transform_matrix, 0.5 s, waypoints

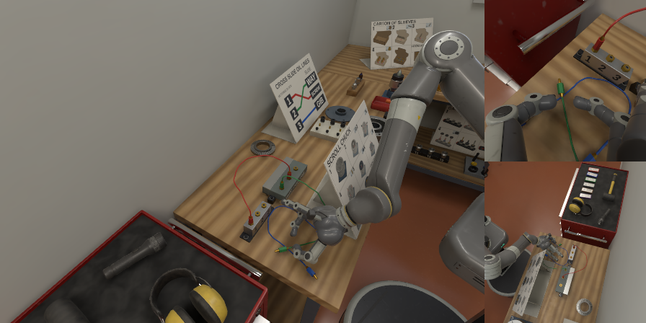R 446 360 43, 48 51 -71, 79 -60 11, 27, tips 0 -26 158, 30 124 157, 0 24 160, -30 124 157. Camera 156 743 783, 61 -44 -66, -61 -79 -4
matrix: 0.374 0.792 0.483 0.446 0.617 -0.601 0.507 0.360 0.692 0.108 -0.714 0.043; gripper: 0.027; thumb: 0.000 -0.026 0.158; index: 0.030 0.124 0.157; middle: 0.000 0.024 0.160; ring: -0.030 0.124 0.157

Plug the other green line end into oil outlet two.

matrix: 0.364 0.802 0.474 0.463 0.631 -0.586 0.508 0.387 0.686 0.114 -0.719 0.008
